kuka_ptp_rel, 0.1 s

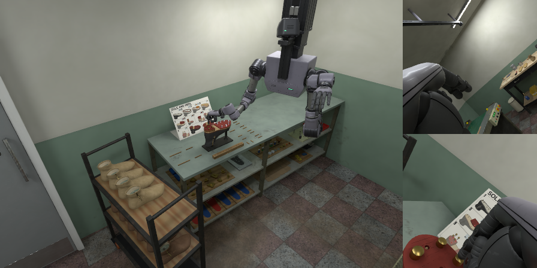R joints -26 18 116 -40 -83 90, 299 -484 227, 14 -32 -94, 20 -92 34, 0, tips 21 44 80, 20 47 125, 5 44 74, -11 40 66, -27 38 60. L joints 44 12 138 1 -105 0, 513 339 673, 63 20 -75, -77 -1 -64, 96, tips 15 12 123, 26 -105 124, 5 -106 125, -16 -106 122, -40 -102 103. Torso joints 658. Base. Camera 1676 587 1232, -65 -54 -54, -63 78 -3

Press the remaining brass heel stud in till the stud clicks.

R: PTP_REL {A1 0.06, A2 -0.14, A3 -0.21, A4 -0.12, A5 0.17, A6 0.05}
